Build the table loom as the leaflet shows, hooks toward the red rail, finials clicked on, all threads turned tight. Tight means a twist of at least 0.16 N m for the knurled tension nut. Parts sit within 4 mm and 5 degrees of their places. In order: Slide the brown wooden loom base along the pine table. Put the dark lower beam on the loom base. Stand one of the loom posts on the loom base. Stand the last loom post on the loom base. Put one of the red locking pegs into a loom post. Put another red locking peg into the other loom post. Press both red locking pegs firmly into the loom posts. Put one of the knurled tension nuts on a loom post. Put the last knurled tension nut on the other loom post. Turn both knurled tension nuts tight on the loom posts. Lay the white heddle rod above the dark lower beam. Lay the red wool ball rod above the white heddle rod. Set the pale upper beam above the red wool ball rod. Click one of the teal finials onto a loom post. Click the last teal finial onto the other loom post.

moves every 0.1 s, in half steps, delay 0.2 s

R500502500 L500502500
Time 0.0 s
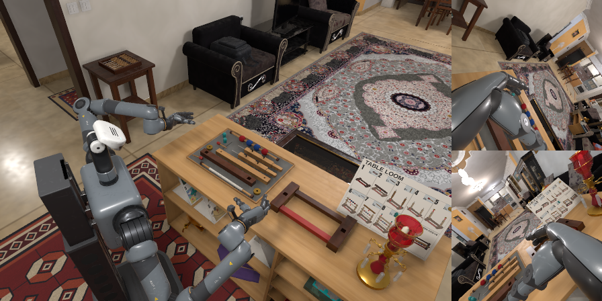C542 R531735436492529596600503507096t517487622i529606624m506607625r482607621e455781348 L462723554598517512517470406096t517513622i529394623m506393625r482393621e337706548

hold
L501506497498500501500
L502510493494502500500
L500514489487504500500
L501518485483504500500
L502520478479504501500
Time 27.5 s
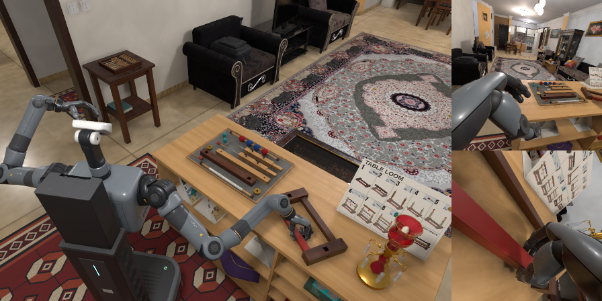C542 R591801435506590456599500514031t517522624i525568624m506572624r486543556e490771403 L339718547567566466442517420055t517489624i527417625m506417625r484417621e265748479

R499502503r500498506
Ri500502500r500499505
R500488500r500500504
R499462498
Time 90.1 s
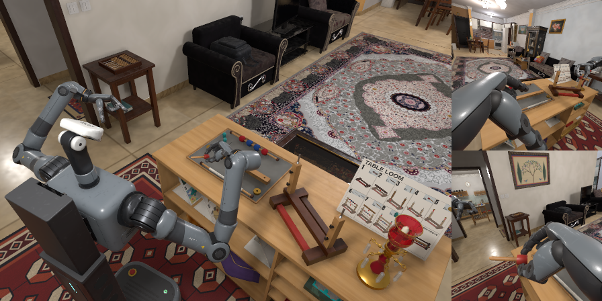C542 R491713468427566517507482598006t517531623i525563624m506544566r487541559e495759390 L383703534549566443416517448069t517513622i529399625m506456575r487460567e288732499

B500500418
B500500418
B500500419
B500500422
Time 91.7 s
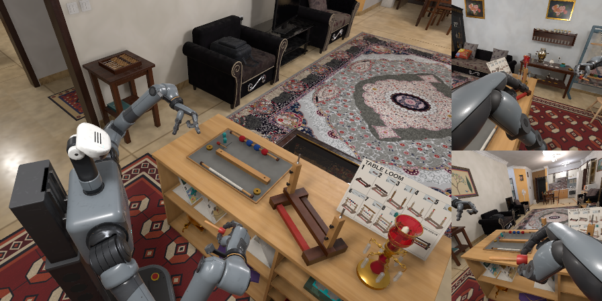C542 R503713383456566561569482570006t517531623i525563624m506544566r487541559e455759321 L463703503500566425403517515069t517513622i529399625m506456575r487460567e368732538

B524500501
L509506501 B536500501
Rt501507498 B546500501
Rt501505499i499496500m500500499 B555500500
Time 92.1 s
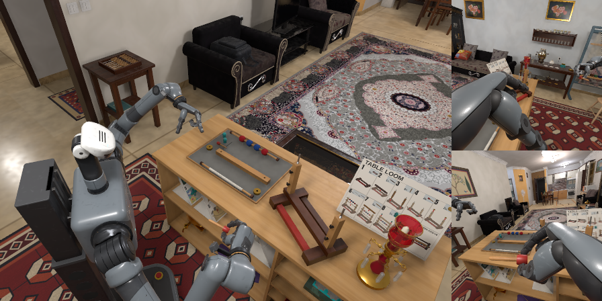C542 R511712386456566561569482570006t517531623i525563624m506544566r487541559e464759324 L471703506501566425403518515069t517513622i529399625m506456575r487460567e377732541

B560500500
Rm500501500 B561500500
Rm500500501 B560500500
B556500500
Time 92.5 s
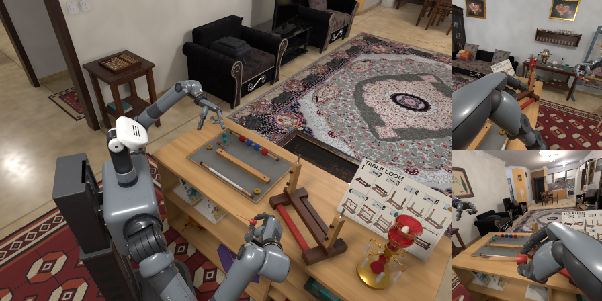C542 R536713394456566561569482570005t517532623i525563625m506544566r487541559e488759332 L496703514500566425403517515069t517513622i529399625m506456575r487460567e401732549

B548500500
R496500500 B538500500
B527500500
L493500498 B514500500
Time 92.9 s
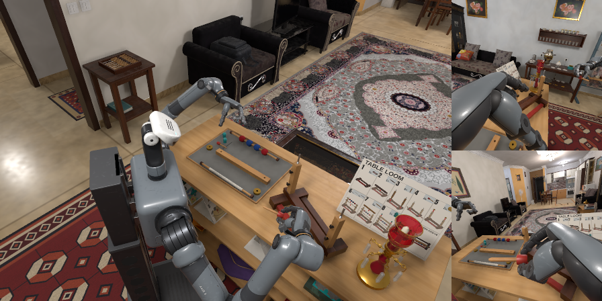C542 R557713401455566561569483570005t517532623i525563625m506544567r487541559e509759339 L518703521500566425403517515069t517513622i529399625m506456575r487460567e422732555

hold
hold
hold
hold
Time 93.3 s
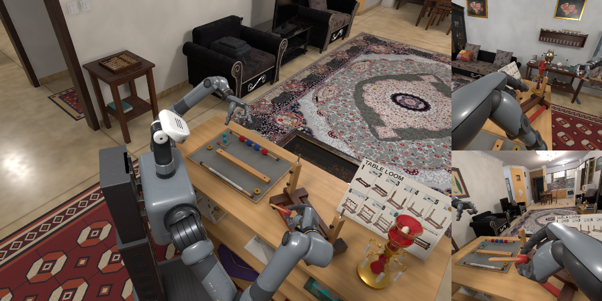C542 R560712402456566561569482570005t517532623i525563625m506544567r487541559e512759340 L520703522500566425403517515069t517513622i529399625m506456575r487460567e425732556

hold
hold
hold
hold
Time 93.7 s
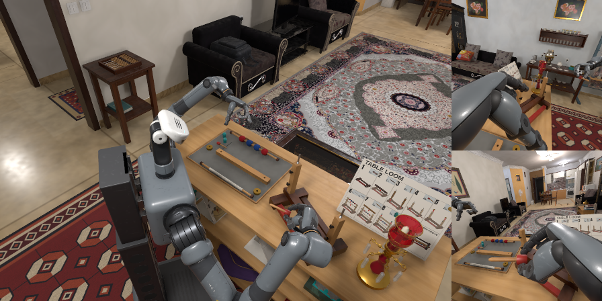C542 R560713402456566561569482570005t517532623i525563625m506544567r487541559e512759340 L520703522500566425403517515069t517513622i529399625m506456575r487460567e425732556

hold
L500508504501498502500t500499500i500498499
L489530528504486505500t500494502i500504500
L476554551506472511500t500489502i499509500
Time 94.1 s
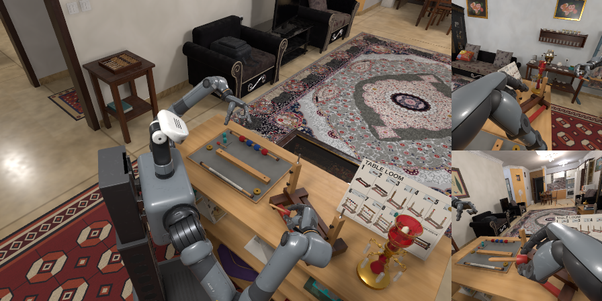C542 R560713402456566561569482570005t517532623i525563625m506544567r487541559e512759340 L520703522500566425402517514069t517513622i529399625m506456575r487460567e425732556

L470564562507466512500t500485501i499509499
L472564563507466512500t500487500
L474566563509468514500t500490500i500506499
L474566563509468514500t500489500i499510500
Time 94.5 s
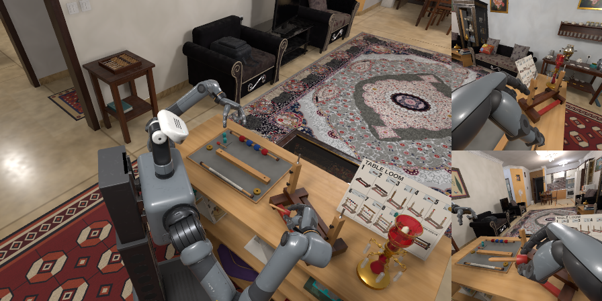C542 R559712402456566561569482570005t517532623i525563625m506544567r487541559e512759340 L515716535512570429401509491048t517498624i527411625m506456575r487460567e413739551

L474566563509466514500t500487500i499512500
L474566563509466514500t500489500i499511500
L475564560507468514500t500491500i499512500
L475564560507468514500t500493500i500505500e463496480
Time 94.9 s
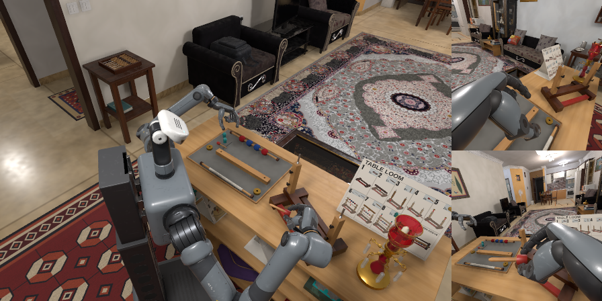C542 R560713402456566561569482570005t517532623i525563625m506544567r487541559e512759340 L509730549522576439406500467029t517485624i526423625m506456575r487460567e403743545

L476566562509466514500t500494500i500505500e463494480
L474566563509466514500t500496499i499508498m500500499r500500499
L473566561509466514500t500500499i500502500
L475566560509466514500t500497499i500504499
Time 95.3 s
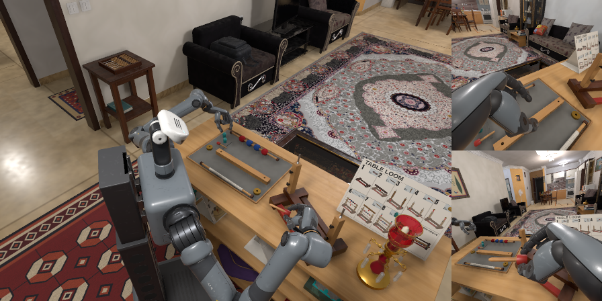C542 R560713402456566561569482570005t517532623i525563625m506544567r487541559e512759340 L504745564528582449418493444017t517477624i526431625m506456575r487460567e395743540

L478566561509466512500t500489498i499509498m500500497r500500498
L478566561507466512500t500500501i500501500m500500501r500500501
L476566562507466514500i501495501m500500501r500500501
Ri499494498 L476566562509466514500
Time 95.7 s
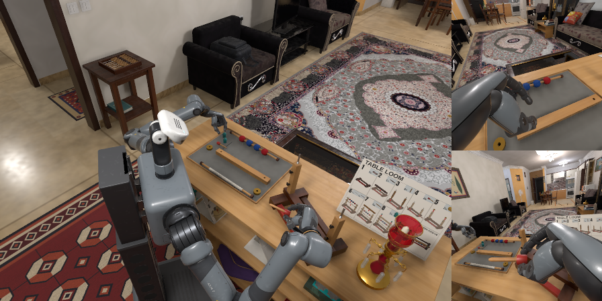C542 R560713402456566561569482570005t517532623i525563625m506544567r487541559e512759340 L499759578531587462435490424007t517471622i525439623m506456573r487460565e391743536

L478568561509466514500t500502500
L480568561509466514500
L481570558509468512500
L486574554506472511500e514504510
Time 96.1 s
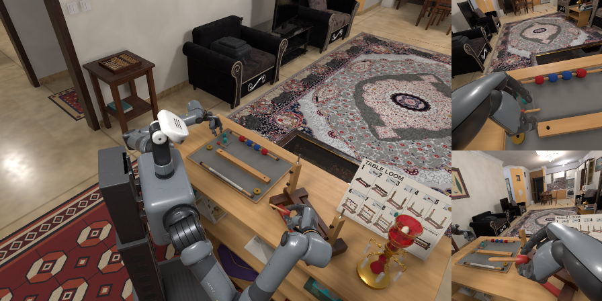C542 R560713402456566561569482570005t517531623i525563625m506544567r487541559e512759340 L493773592529592475458489410016t517476624i526431625m506456575r487460567e391743536

L497574544505482507500e519506510
L507568530503490503500e520512508
L507542514
L504516505
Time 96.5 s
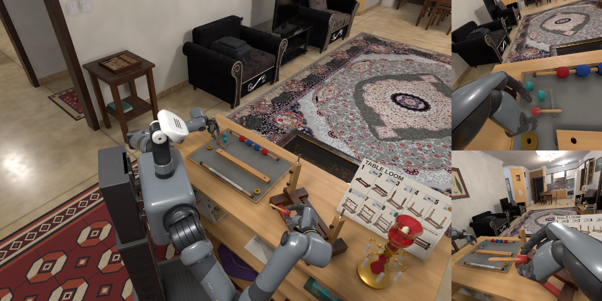C542 R560712402456566561569482570005t517531623i525563625m506544567r487541559e512759340 L492788602527595482472490405016t517476623i526431625m506456575r487460567e394745538

hold
hold
L496502501499508496500t500499500i500502500
L492504503495516493500t500496499i500504499
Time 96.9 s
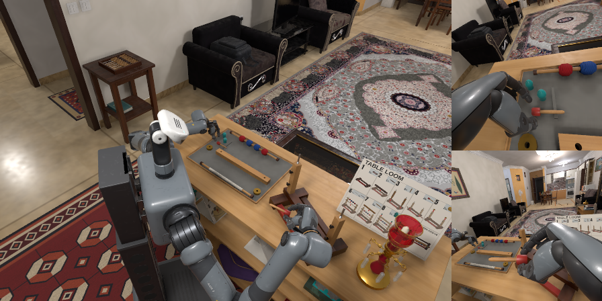C542 R560713402456566561569482570005t517531623i525563625m506544567r487541559e512759340 L492790602528595483472491404016t517476623i526431625m506456575r487460567e395746538

L491506503492520490500t500499500i500501500
L492506503492520490500t500496500i500503500
L494504502496512495500t500493499i499506499m500500497r500500497
Lt500501500i500499500m500501500r500499500
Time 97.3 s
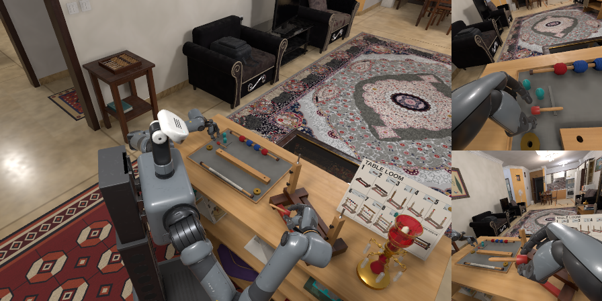C542 R560713402456566561569482570005t517531623i525563625m506544567r487541559e512759340 L491791603530592474459488410013t517474623i525433625m506456575r487460567e394745537

L500500500m500500501r500500501
L500500500500500500500
L500502500
L503506501
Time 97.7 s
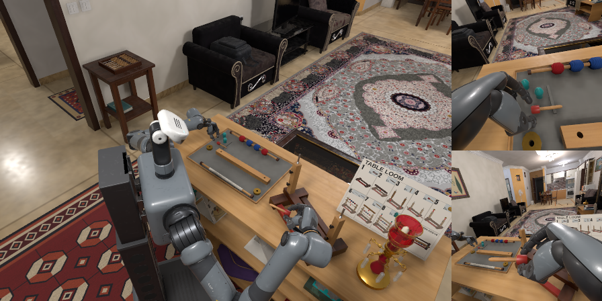C542 R560713402456566561569482570005t517531623i525563625m506544567r487541559e512759340 L490791603530591473457488410013t517474623i525433625m506456575r487460567e394745537

L511522507
L520538514
L520544514
L514540510t500498500i500501500
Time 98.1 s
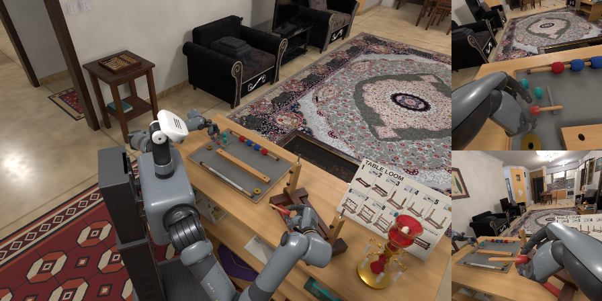C542 R560713402456566561569482570005t517531623i525563625m506544567r487541559e512759340 L493795604530591473457488410014t517475623i525432625m506456575r487460567e396746538

L506536504t500496500i500504500
L503532501
L500520500t500496500i500504500
Li500504500
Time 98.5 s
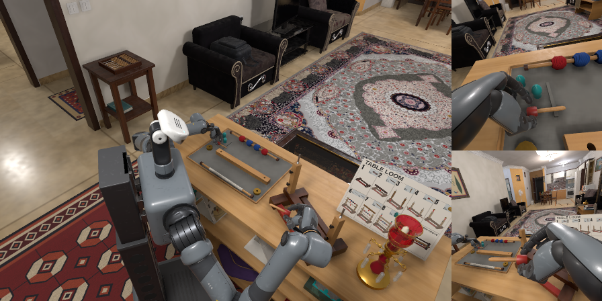C542 R560713402456566561569482570005t517531623i525563625m506544567r487541559e512759340 L495802606530591473457488410010t517472623i525435625m506456575r487460567e400749539

L500504500t500497500i500504500
Lt500497500i500504500
Li500503499m500500499r500500499
Lt501493498i500507497m500500497r500500497
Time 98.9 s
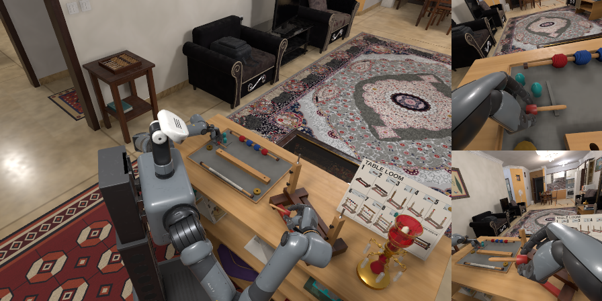C542 R560713402456566561569482570005t517531623i525563625m506544567r487541559e512759340 L495803606531591474457488410007t517470623i525438625m506456575r487460567e400749539

Lt501490497i499510496
Lt501491497i499507497m500500497r500500497
Lt501496499i500503499m500500497r500500497
Lt501497499m500500497r500500497
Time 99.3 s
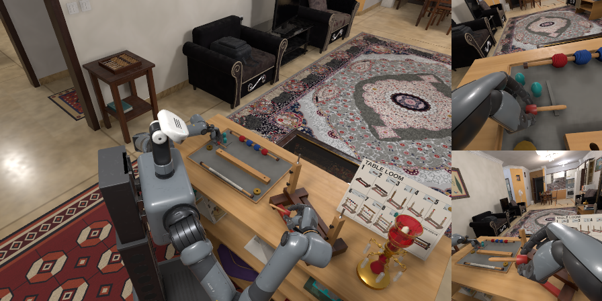C542 R560713402456566561569482570005t517531623i525563625m506544567r487541559e512759340 L495803606530591473457488410005t516469623i525439624m506456572r487460564e400749539

R504508499500502500500 L500500500i500503500m500500497r500500497
R524540491496512500500 L500478500m500500497r500499498
R548574485493522498500 L504454499m500500497r500499498
R556588479492528496500 L515442482502504499500e488474509
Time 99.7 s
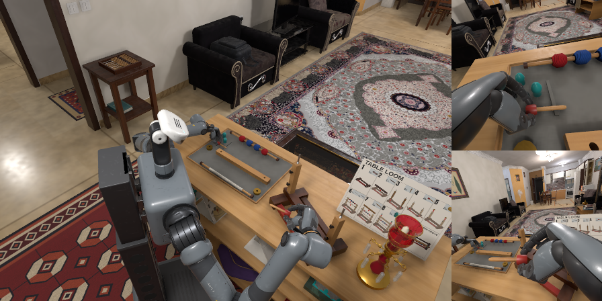C542 R562716401458567561572483567005t517531624i525563625m506544567r487541559e510760339 L495801606530591473457488410006t516469623i525438625m506456568r487460561e399749539

R556592479492530496500t502506498i499493498m500500499 L529444464503506497500e489478506
R557592481490528497500t502508498i499492497m500501498r500501499 L548454444502508495500
R560592482490528497500t502509498i499491497r500501498 L559470429502512493500
R560592482490530497500t502510498i499490497m500501498 L565480421504514492500t502494499i500506498r500499500
